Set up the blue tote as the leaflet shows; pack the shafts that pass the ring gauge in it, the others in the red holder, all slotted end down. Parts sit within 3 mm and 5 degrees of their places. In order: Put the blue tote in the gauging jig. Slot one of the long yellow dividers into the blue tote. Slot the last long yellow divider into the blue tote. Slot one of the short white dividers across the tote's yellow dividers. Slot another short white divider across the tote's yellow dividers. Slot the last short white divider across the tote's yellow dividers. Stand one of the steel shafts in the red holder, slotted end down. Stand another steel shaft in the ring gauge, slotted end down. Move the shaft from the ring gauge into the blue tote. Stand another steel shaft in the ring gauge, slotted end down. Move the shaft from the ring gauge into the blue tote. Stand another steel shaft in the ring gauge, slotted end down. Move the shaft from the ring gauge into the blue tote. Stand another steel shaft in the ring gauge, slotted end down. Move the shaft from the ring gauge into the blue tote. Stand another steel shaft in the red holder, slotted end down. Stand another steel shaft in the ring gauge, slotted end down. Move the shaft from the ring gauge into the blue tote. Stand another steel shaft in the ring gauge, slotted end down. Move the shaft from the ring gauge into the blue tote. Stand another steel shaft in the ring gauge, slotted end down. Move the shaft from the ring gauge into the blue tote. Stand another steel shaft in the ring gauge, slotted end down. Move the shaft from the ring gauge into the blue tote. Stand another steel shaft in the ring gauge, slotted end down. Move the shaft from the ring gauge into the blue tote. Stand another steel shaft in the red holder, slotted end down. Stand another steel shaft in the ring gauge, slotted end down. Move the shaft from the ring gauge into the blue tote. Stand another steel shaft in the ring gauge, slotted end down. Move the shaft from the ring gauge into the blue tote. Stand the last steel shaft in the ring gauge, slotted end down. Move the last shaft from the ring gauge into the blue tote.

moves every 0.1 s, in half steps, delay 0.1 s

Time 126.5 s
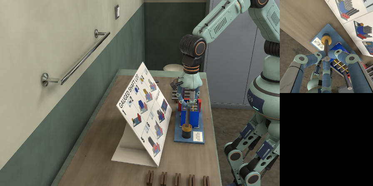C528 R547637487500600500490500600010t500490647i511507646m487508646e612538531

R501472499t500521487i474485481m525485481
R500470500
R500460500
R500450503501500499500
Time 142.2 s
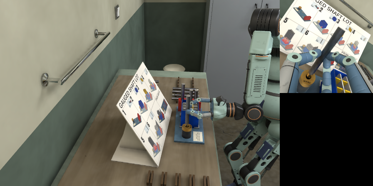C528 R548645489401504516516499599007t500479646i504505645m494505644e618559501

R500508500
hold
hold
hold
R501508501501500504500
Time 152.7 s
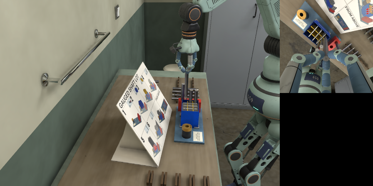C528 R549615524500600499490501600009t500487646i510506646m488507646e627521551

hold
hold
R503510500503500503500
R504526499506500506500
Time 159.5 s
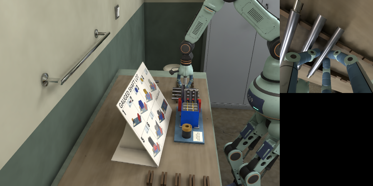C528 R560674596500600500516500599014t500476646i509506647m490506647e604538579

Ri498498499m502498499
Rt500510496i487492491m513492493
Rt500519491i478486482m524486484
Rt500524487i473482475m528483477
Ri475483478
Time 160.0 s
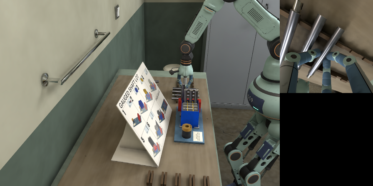C528 R560674596500600500516500599009t500478646i505505646m494505645e604538579

Rt500523488i474483477
hold
hold
R500494500
R500472500
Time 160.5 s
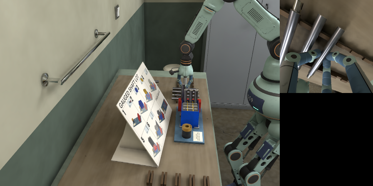C528 R560674595500600500516500599007t500479645i505505645m494504645e604538579

R500446497499500501500
R497428480500500511500
R493424459501500521500
R487428428503498531500
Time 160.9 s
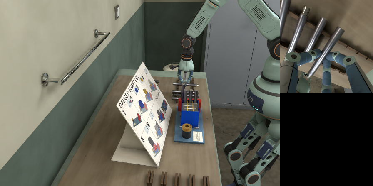C528 R560664594496600500516500599007t500479645i505504645m494504645e611532576

R481434405502496538500
R480434395502494541500
R483432395499492541500
R483430398497490540500
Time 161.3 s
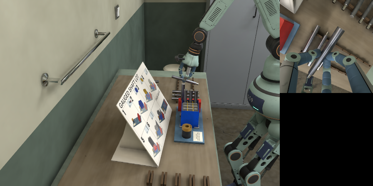C528 R555649575470595502513502599007t500479645i505504645m494504645e627520566

R483424401496492541500
R484420400493492541500
R484422397493492541500
R486426393492494542500
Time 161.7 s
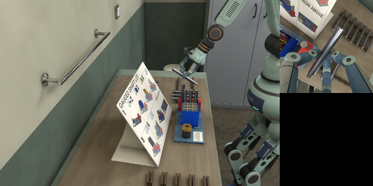C528 R551633554443582497505507600007t500479645i505504645m494504645e641514560

R487434388490496541500
R490450383490498541500
R491468378493500544500
R494498378499506544500
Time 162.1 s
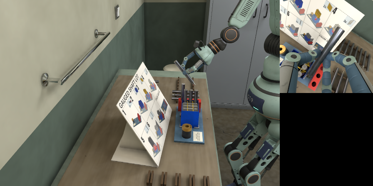C528 R548619530421560492500514599007t500479645i505504645m494504645e647512557

R497524381503510542500
R500548387510514544500
R503564393517518548500
R504582405520520548500
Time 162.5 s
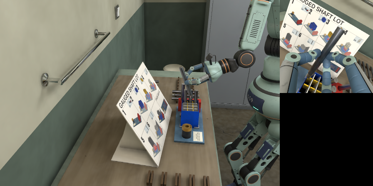C528 R547622505405532500503511599007t500479645i504504645m494504645e630524535

R504592422518520544500
R506582455513514530500
R504562482509506514500
R501532496503502506500
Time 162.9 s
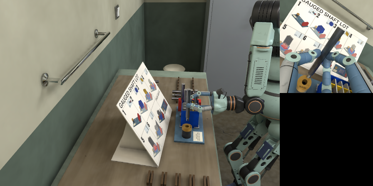C528 R548640489401502516516501599007t500478645i504504645m494504645e619555503

R500510500
hold
hold
hold
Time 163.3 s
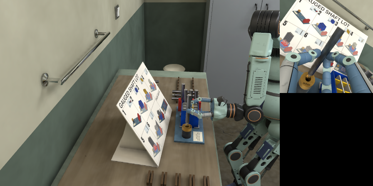C528 R548644488401500517517500599007t500478645i504504645m494504645e618560500

R500502503500500497500
R499504504501500493500
R497504503500500494500
R499504501
R500508500
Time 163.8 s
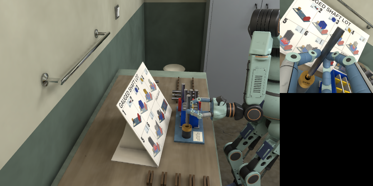C528 R548645489401503517517499599007t500478645i504504645m494504645e618559501

R500512500
R500510500
hold
hold
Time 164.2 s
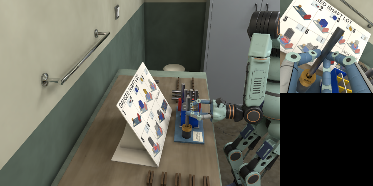C528 R548647489401503517517499599007t500478645i504504645m494504645e617561500

hold
R501504501501500507500
R501512501503500511500
R503514500501500510500
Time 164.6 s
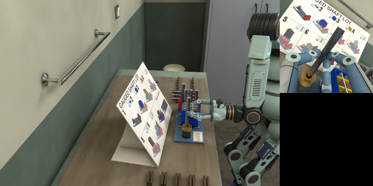C528 R548647489401500517517499599007t500478645i504504645m494504645e617562499

R503512500500500508500
R507510499501500510500
R508506497503500511500
R510506499503500511500
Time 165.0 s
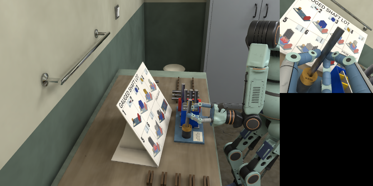C528 R549650489402492517517499599007t500478645i505504645m494504645e615569497

R508506500501500510500
R507506499501500507500
R504504499501500504500
R500502500500500497500
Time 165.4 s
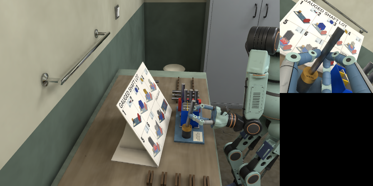C528 R551651489402486517517499599007t500478645i504504645m494504645e615574495

R496500501499500490500
R492498503497500486500
R489498503497500483500
R490498501497500483500
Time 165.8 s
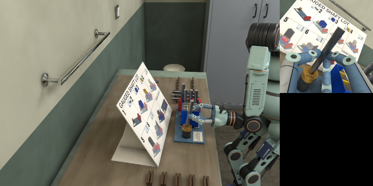C528 R549651489402493517517499599007t500478645i504504645m494504645e615571496

R493498501497500486500
R496498501
R497498500500500497500
hold
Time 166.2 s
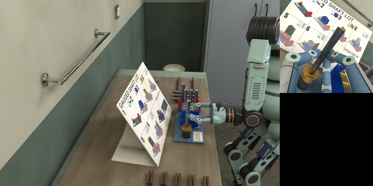C528 R548651489401502517517499599007t500478645i504504645m494504645e616565498

hold
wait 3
R499500501
hold
hold
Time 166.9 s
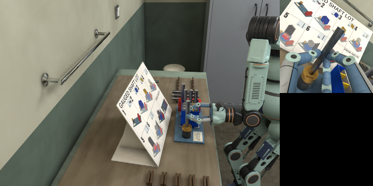C528 R548651489401502517517499599007t500478645i504504645m494504645e616565498

hold
R500506500
R500516500
R500524500
R500528500
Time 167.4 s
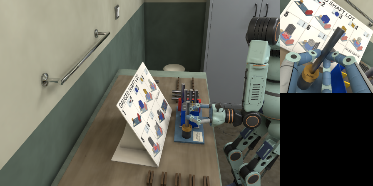C528 R548653489401502517517499599007t500478645i504504645m494504645e615567498

R500524500
R499518501
R499510501
hold
